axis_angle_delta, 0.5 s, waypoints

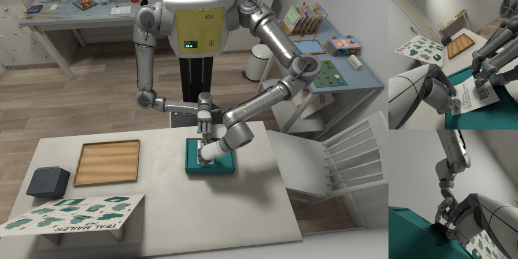R 566 -11 110, 86 -15 -50, 49 -8 87, 17, tips 16 32 135, 25 65 135, 7 65 135, -11 43 71. L 655 -19 92, 0 -5 -100, -17 98 -5, 6, tips 16 -35 134, 17 -66 136, 7 -47 80, -11 -44 72. Base. Camera 963 -89 873, -51 3 -86, 8 100 -1

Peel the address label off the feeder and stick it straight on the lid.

right position: -1.2 0.1 0.0; rotation: 0.09 0.83 0.55 0.2; gripper: 1.6; thumb: 0.0 0.1 -0.1; index: 0.0 0.0 0.0; middle: 0.0 0.0 0.0; ring: 0.0 0.0 0.0
left position: 0.0 0.1 -1.2; rotation: -0.94 -0.13 -0.32 0.7; gripper: 0.8; thumb: 0.0 0.2 0.1; index: 0.0 -0.1 -0.1; middle: 0.0 0.0 0.0; ring: 0.0 0.0 0.0
base: 0.0 0.0 0.0
